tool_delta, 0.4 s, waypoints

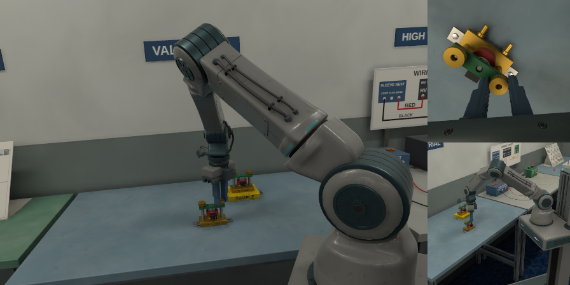R -2 410 896, -1 100 0, 67 1 74, 24. Base. Camera 489, -1 24 97, 100 6 0

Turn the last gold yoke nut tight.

R500499500500500502476 B500500500
